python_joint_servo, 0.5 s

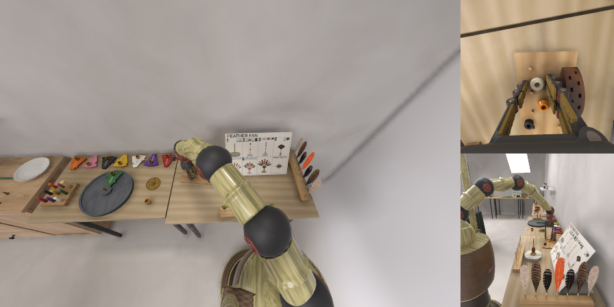R joints -48 51 21 59 0 49 132, 527 555 32, 0 0 -100, 100 10 0, 43. Torso joints 254. Base. Camera 53 213 937, 61 10 -79, 17 -98 0
arm.servo_j([-0.840, 0.891, 0.362, 1.034, 0.001, 0.850, 2.311])
arm.gripper.move(0.043)
torso.move(0.254)
base.move(0.000, 0.000, 0.000)

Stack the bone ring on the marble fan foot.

arm.servo_j([-0.843, 0.885, 0.367, 1.041, -0.006, 0.840, 2.319])
arm.gripper.move(0.022)
